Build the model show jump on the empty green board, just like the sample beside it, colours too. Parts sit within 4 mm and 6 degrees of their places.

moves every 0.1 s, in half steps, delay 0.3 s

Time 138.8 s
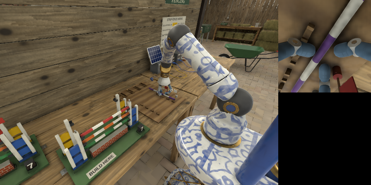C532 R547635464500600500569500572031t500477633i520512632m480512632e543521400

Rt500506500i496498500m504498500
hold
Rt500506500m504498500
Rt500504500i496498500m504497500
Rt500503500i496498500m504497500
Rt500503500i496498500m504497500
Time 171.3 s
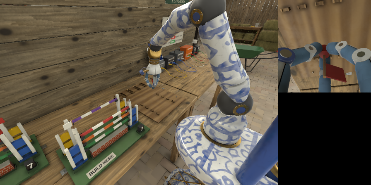C532 R521598429500600501491499600010t500487647i510506646m488507647e550498364

R455464428500538500500
R455464428500540500500
R455464428497540500500
R455466425499538501500
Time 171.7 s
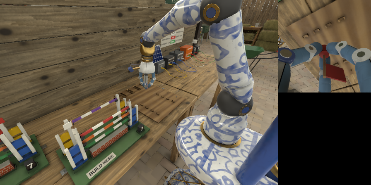C532 R512590416501600502516498599010t500487647i510506646m488507647e553496352

R456468423500538500500e503504459
R455468422500538500500e496508457
R455472422500534500500e496508460
R456478423499528501500e494510464
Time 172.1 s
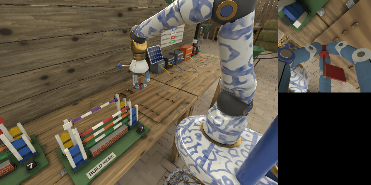C532 R500582398501600502548498588010t500487647i510506646m488507647e555495344

R464492435499518501500e490510471
R479512462499508499500
R491518484
hold
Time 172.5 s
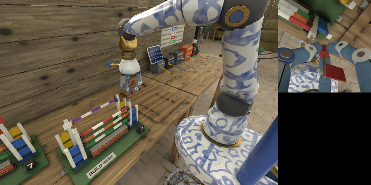C532 R490576381501600502567498574010t500487647i510506646m488507647e555496335

hold
hold
hold
R500502500500504503500
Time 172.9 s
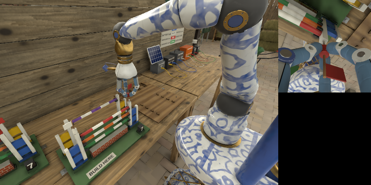C532 R488578378502600501568497573010t500487647i510506646m488507647e552498332

R501506499500508503500
R504510499501510501500
R504510499501512501500
R504508499500512503500
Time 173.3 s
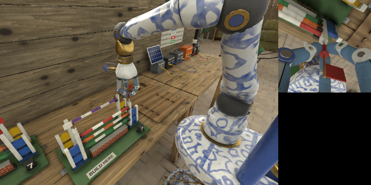C532 R488579378501600501570498571010t500487647i510506646m488507647e553498332

R503506500500510503500
R503504500
hold
R500500500
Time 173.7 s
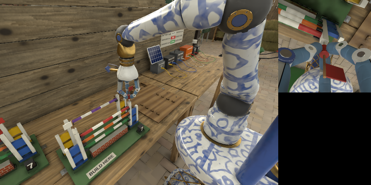C532 R489581377500600502576499565010t500487647i510506646m488507647e554498331

hold
hold
R500502500499502499500i494498497
R500504500
R500506500
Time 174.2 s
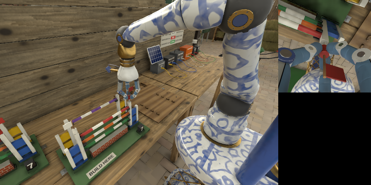C532 R489581377500600502577499564010t500487647i510506646m488507647e554497331

R501506501
R501506501
R500508500
R500508500
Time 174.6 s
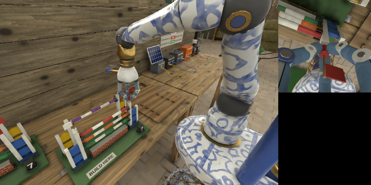C532 R489582377500600501577499564010t500487647i510506646m488507647e553498331

R500508500
R500506500
R500506500
R500508500
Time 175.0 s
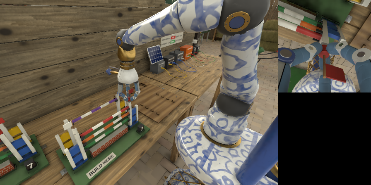C532 R489584377500600501577499564010t500487647i510506646m488507647e552498331

R500508500
hold
hold
Rt499504498i496498498m506496497
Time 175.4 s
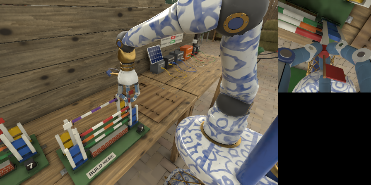C532 R489586377500600501577499564010t500487647i510506646m488507647e552499331

Rt500501499i499499499m502499499
Rt500499500i501500500m499500500
Rt500499500i501501500m499501500
Rt500498500i501501500m498501500
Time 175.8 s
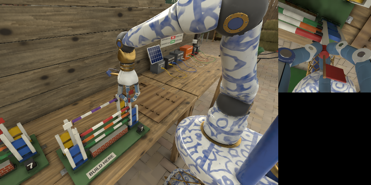C532 R489586377500600501577499564010t500487646i510506646m488507647e552499331

Rt500497500i502502500m498501500
R501500501t500494500i505503500m495503500
Rt500491500i509505500m492504500
Rt500492500
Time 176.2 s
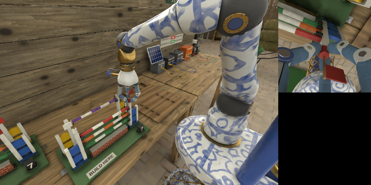C532 R489586377500600501577499564013t500486647i512507646m486508647e552499331

Ri506503500m496502500
hold
hold
R500496500
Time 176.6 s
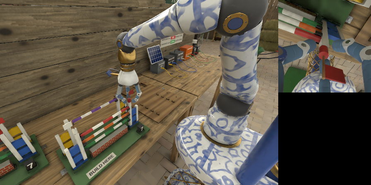C532 R489586377500600501577499564031t500476647i519511646m479512647e552499331

R500480500
R500462500
R500450500
R501444501
R508442509
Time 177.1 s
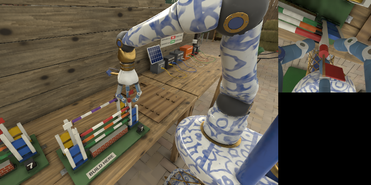C532 R489584377500600501577499564033t500475647i521512646m479512647e552498331

R522442521
R545454543
R569470562e548476534
R582484571
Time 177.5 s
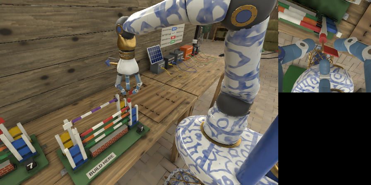C532 R490573378500600501577499564033t500475647i521512646m479512647e557496333

R585492568
R587500567e569482548
R583506562e541492514
R566506548e513500488
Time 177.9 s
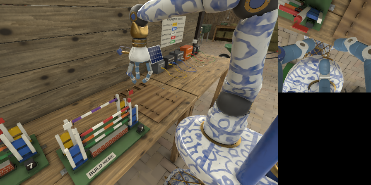C532 R503565390500600501577500564033t500475647i521512646m479512647e568490341

R544502533e502500485
R523500519e499500493
R510500507501502499500e500500497
hold
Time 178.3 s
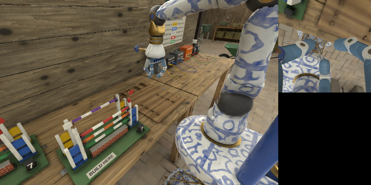C532 R520566402500600500577500564033t500475647i521512646m479512647e578488346

hold
hold
hold
hold
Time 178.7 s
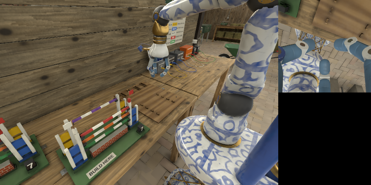C532 R524566404500600501577499563033t500475647i521512646m479512647e577488345

hold
hold
hold
hold
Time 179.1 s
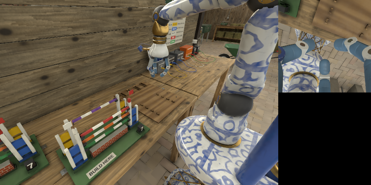C532 R524566404500600501577499563033t500475647i521512646m479512647e577488345

hold
hold
hold
hold
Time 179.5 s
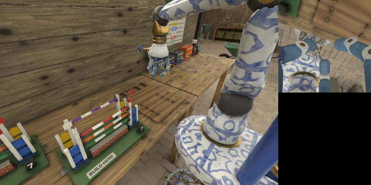C532 R524566404500600501577499563033t500475647i521512646m479512647e577488345

done
